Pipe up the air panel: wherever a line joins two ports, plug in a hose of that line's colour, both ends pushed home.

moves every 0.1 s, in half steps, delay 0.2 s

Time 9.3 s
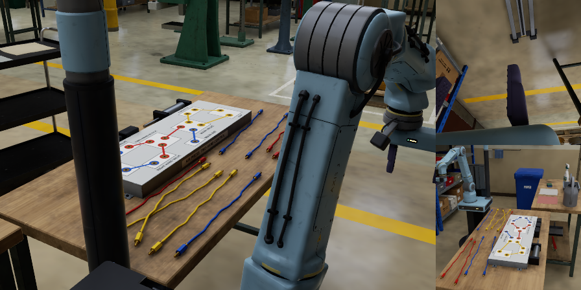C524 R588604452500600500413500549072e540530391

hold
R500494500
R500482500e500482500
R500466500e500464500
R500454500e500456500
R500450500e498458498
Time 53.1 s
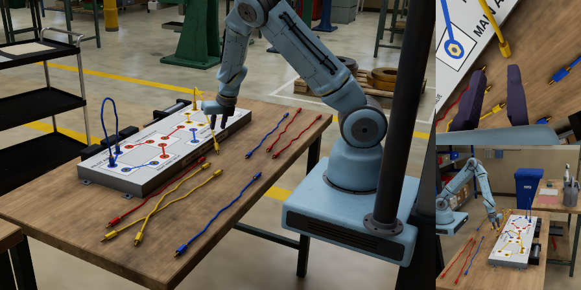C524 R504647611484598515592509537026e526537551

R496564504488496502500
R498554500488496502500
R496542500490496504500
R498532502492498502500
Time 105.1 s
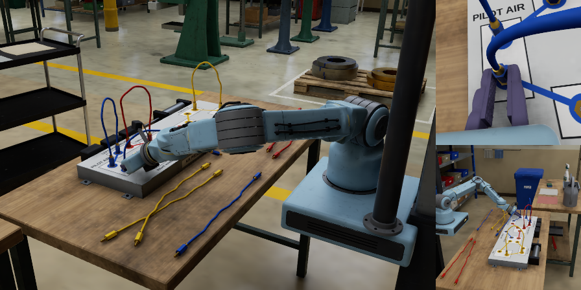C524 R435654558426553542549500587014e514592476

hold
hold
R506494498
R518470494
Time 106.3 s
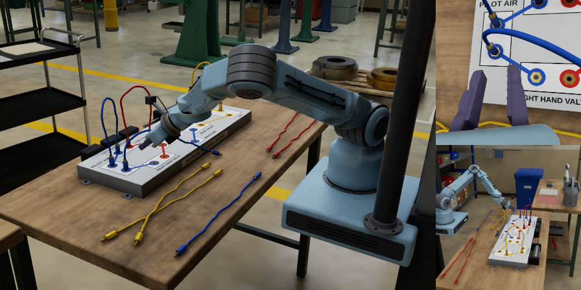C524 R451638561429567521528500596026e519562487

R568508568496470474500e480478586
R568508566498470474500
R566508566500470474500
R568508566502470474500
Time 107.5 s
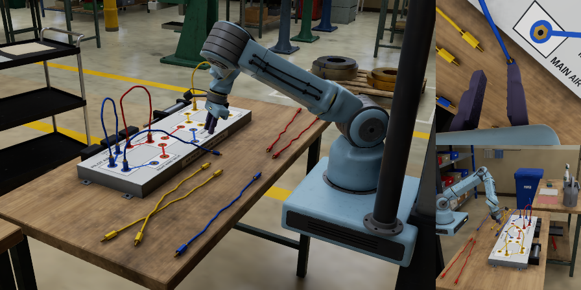C524 R494645600473596489461500592026e506561532

hold
hold
hold
R498530498506500490500e482538480
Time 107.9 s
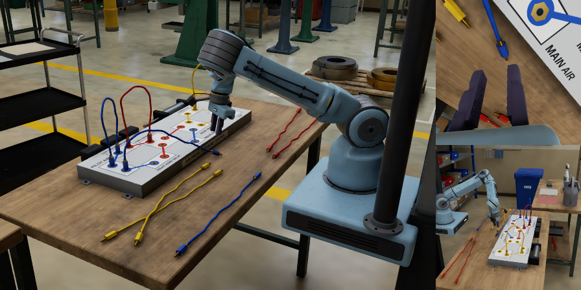C524 R498647604483598490450500587026e504566534

R498560496514500478500
R496566496516498474500
R500558498516498474500
R500546500514500478500
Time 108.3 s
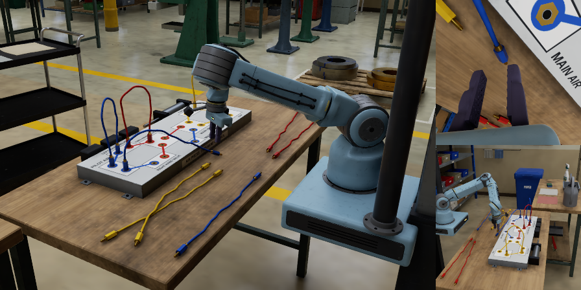C524 R498655603494600496450500587026e501574530

R498536498510500484500
R502526500
R502520500502498498500
R500514500
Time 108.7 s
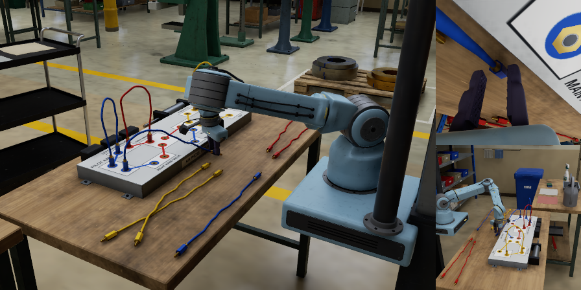C524 R498665603508600505449500586026e497587524

R500510500500500500500e498514500
hold
hold
hold
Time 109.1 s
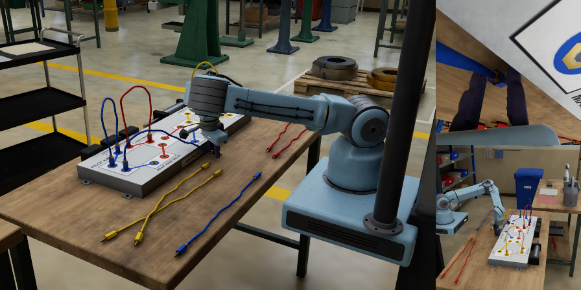C524 R498668603508599506449500586026e496590524

R500500500500500500474
hold
hold
hold
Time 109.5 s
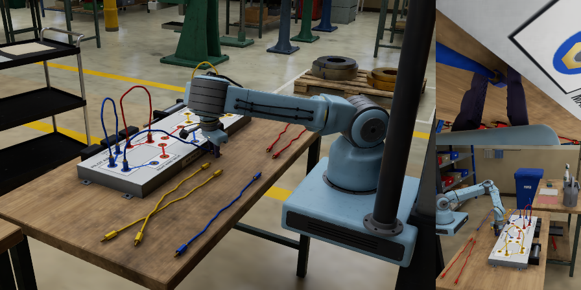C524 R498667604508599506449499586020e496590524

hold
hold
hold
hold
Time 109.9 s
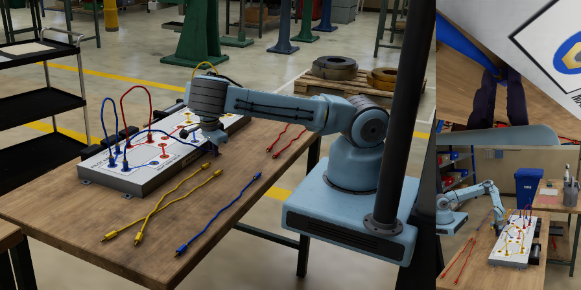C524 R498667604508599506449499586013e496590524

R500480500496498504500
R498458498492498512500
R488446492488496520500
R476440484484492526500
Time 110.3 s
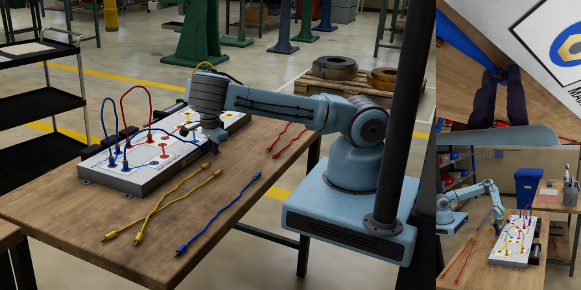C524 R498664603506600504448500586013e497589524

R464438472480492528500e524424516
R454440466480492530500
R446448460480492530500
R444452458478492528500
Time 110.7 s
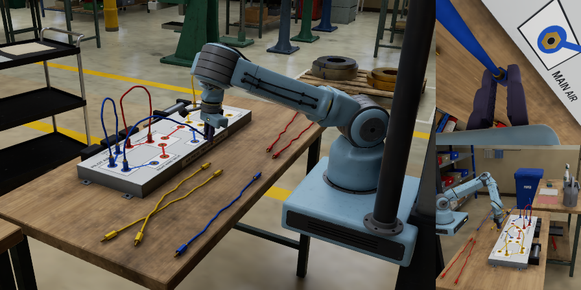C524 R492651599486599491444500583013e501573528

R440456456478492528500
R438464454478492528500
R436474452478492528500e516474518
R434480450476492528500e510484520
